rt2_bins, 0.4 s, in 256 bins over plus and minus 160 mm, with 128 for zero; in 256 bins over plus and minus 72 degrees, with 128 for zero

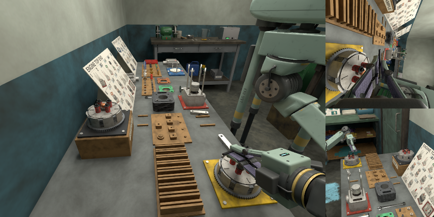R 562 30 129, -38 -83 -40, -18 -36 92, 5. Base. Camera 903 116 431, -58 -64 -51, -75 67 1

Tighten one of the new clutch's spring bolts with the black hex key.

0 128 128 135 128 129 130 255 128 128 128
